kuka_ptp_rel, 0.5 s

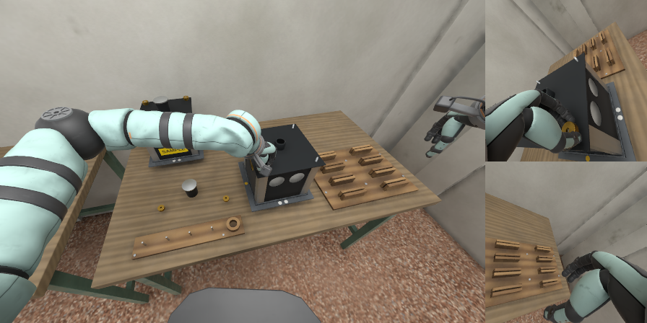R joints 83 106 -66 121 103 -94 103, 441 -422 1122, 0 0 -100, 82 -58 0, 50, tips 13 8 105, 18 70 105, 3 71 105. L joints 90 37 -76 107 80 -74 78, 463 -49 1002, 0 1 -100, -77 64 1, 14, tips 13 -26 104, 18 -51 104, 4 -54 105. Torso joints 268. Base. Head 2 42. Camera 129 2 1394, 67 3 -74, 3 -100 0

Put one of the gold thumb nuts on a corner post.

R: PTP_REL {A1 0.02, A2 -0.15, A3 0.00, A4 -0.08, A5 0.01, A6 -0.12, A7 0.07}
R: GRIP(50.4)
L: PTP_REL {A1 -6.27, A2 -4.58, A3 10.41, A4 -21.88, A5 46.78, A6 -5.26, A7 -90.66}
L: GRIP(0.4)
L: SET_thumb({thumb_x 1.2, thumb_y 0.4, thumb_z 0.0})
